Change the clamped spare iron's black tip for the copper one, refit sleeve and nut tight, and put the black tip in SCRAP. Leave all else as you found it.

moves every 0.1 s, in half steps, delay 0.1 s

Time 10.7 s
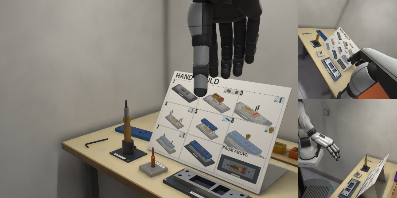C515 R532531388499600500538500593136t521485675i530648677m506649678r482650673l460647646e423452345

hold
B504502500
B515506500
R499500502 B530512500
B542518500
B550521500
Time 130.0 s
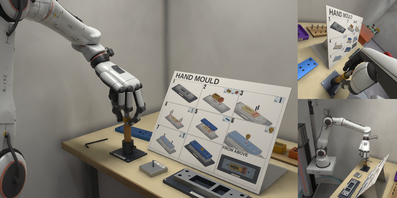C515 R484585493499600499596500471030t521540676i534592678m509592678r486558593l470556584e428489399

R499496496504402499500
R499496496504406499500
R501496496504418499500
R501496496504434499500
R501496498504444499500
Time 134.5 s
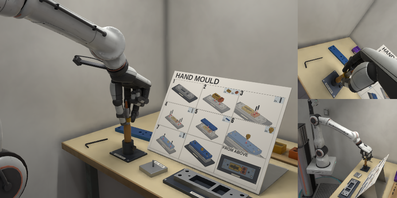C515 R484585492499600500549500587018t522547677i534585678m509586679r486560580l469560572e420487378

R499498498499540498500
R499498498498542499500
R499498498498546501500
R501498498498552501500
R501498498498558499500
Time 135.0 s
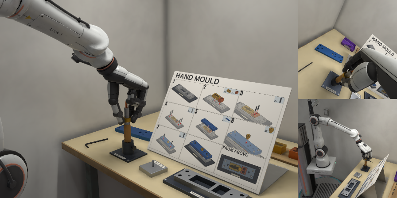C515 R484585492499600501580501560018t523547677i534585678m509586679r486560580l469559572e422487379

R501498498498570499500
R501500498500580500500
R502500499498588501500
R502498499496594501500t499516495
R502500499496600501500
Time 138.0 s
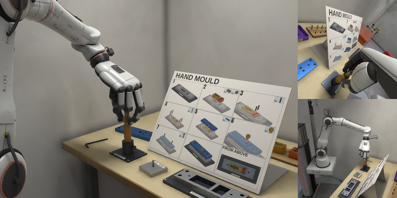C515 R484584493500600500590500456022t522544677i534587679m509588678r486557594l470556585e429490406

Rt501511497i499493498m500495498r500500498l501500498
Rt502524492i498488496m499489495r500500496l501500496
Rt503532488i497483494m499485493r500500496
Rr500500496l501501496
R501498498502508499500t502531489i497482494m500484494r500500496l501501496
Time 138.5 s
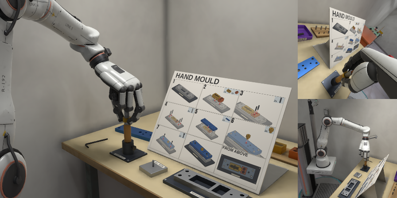C515 R484585493500600500591500458017t522547676i534585678m508586677r486557590l470556581e429490406

R501496498502518499500i497483494r500500496
R501496498500530500500r500501496l500501497
R501498498498538501500t503531488r499501496l500501497
R501498498500546500500
R501498498501550502500t506532488m499484492r499501496l500501497
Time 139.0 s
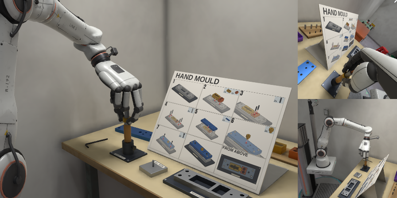C515 R484584493500600500578500437017t518547676i534583678m509586678r486558584l470558576e431493414

R501498496501552502500
R499498496501552502500t511531489i497486495m499483492l500501497
R499498496499548502500t512532488r500502498
R499498496499544502500
R499498496500536500500t514532488m498482492r500502499
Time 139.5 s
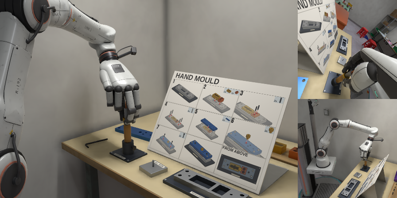C515 R485584493500600500540500409016t515547675i535582678m510587678r486560580l469559572e437499425

R499498498500528500500
R501498498501516502500t517531488i496486494
hold
R499496496
Rt519531488i495485494
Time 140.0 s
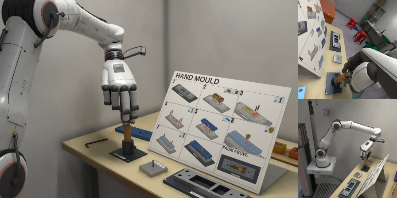C515 R485584493500600500526500403015t513548675i535583678m508586678r486561580l469559572e439500428

Rt515524492i496489496m500487494
Rt505508498i499496499m500496498
R499494496t500499500i501500500m500501500
Rt500499500i500501500
R499494498t501499500i500501500m500502500
R499488498500498500500t501499500i499502500m500503500
R501480498500492500500t502495500i500506499m500506500r500499502l500499502
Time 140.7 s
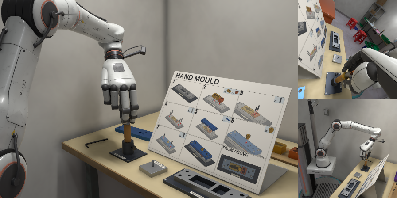C515 R484583493500600500525500403021t513545675i536586678m509588678r486561580l469559572e438500427

R501462498500484500500t506488500i499514499m500510500r500496505
R499446498500476500500t506484501i499517500m500514500r500497508l501497507
R499434498500470500500t505485501i499516501m500514500r500499506l501498505
R499428498500466500500t503491501r500500504l501497505
R499424498500466500500i499504500r500500503l501498504
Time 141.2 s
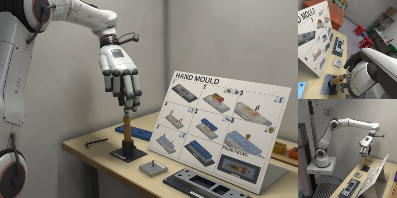C515 R485568493499600500548500412058t520527676i534606678m509606678r486558588l469556579e435496420

R499426498499466498500t501499500r500500503
R501432498499468498500r500500503l501500503
R499440496500474500500r500500503
R499458498500482500500r500500503l500501502
R499474498502488499500
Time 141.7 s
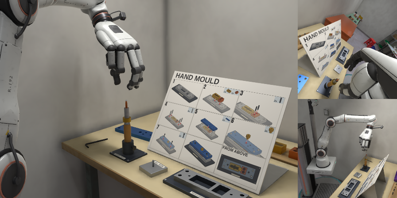C515 R484551493500600500569500428060t521526676i533607678m509607678r486557593l470555583e432493413

Rl500501502
R501496498
hold
hold
hold
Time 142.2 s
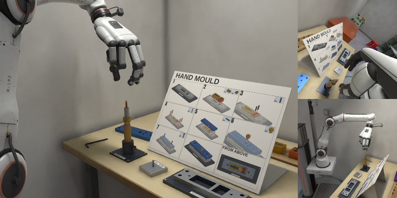C515 R485550493500600500571501430060t521526676i533607678m509607678r486557594l470556585e431492412

hold
hold
hold
hold
hold
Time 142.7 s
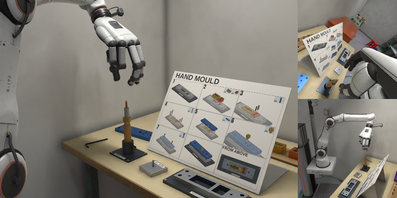C515 R485550493500600500571501429060t521526676i533607678m509607678r486557594l470556585e431492412

hold
hold
hold
hold
hold
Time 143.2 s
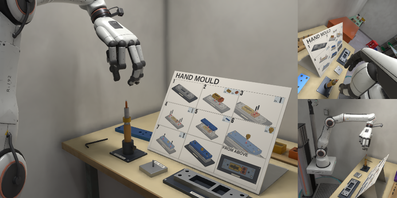C515 R485550493500600500571501429060t521526676i533607678m509607678r486557594l470556585e431492412

done
